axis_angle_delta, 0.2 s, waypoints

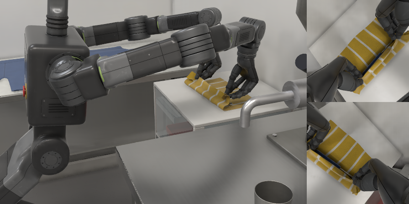R 569 -154 254, -63 -1 -77, 76 17 -63, 0, tips 16 42 125, 24 49 125, 2 46 125, -13 47 122, -28 49 110. L 547 23 251, -65 -1 -76, -75 15 64, 0, tips 15 -37 125, 22 -50 125, 6 -48 126, -13 -47 122, -28 -49 110. Base. Camera -33 -1168 749, 29 87 -41, 94 -33 -3

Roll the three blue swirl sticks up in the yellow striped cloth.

right position: 0.9 0.1 -0.2; rotation: -0.03 1.00 -0.02 2.5; gripper: 0.1; thumb: 0.3 2.9 -1.4; index: -0.5 -1.5 -0.7; middle: 0.2 -0.7 -0.4; ring: 0.0 0.0 0.0; little: 0.0 0.2 0.0
left position: 0.4 0.1 -0.1; rotation: -0.25 0.97 0.01 1.4; gripper: 0.1; thumb: 0.4 -3.1 -1.4; index: -0.3 1.7 -0.8; middle: -0.1 1.0 -0.5; ring: 0.0 -0.1 0.0; little: 0.0 0.0 0.0
base: 0.0 0.0 0.0
